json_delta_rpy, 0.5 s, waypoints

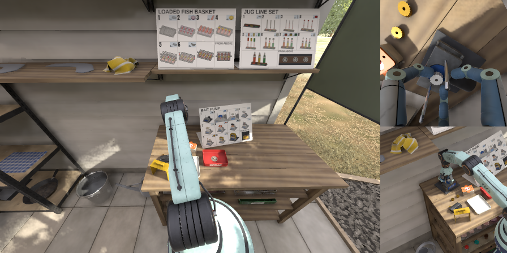R 78 -666 70, 0 1 -100, 21 -98 -1, 36, tips 0 -29 134, 21 12 132, -21 13 132. Base. Head -90 38. Camera -27 124 718, 0 -79 -61, -100 0 0

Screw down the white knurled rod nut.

{"arm": {"position": {"x": -2.8, "y": 10.5, "z": -1.2}, "rotation": {"roll": -0.1, "pitch": 0.1, "yaw": 3.6}, "grip": 0.22, "thumb": {"thumb_x": 0.0, "thumb_y": 5.0, "thumb_z": -2.1}, "index": {"index_x": 0.5, "index_y": 0.4, "index_z": -0.1}, "middle": {"middle_x": -0.1, "middle_y": 0.2, "middle_z": -0.2}}, "base": {"forward": 0.2, "left": -0.1, "turn_left": 0.0}}
